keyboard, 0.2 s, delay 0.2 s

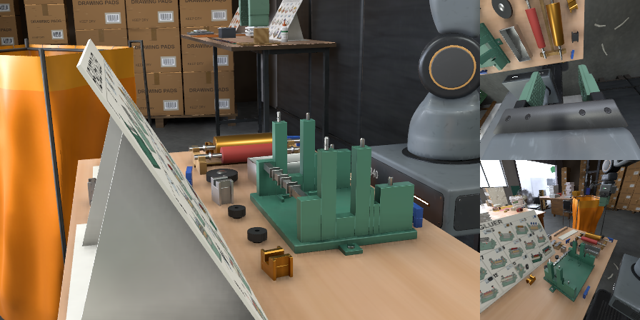R 27 18 1164, 0 100 1, -24 -1 97, 58. Base. Camera 297, -1 25 97, 100 3 0

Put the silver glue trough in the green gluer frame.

> d5 f42 s33 x32
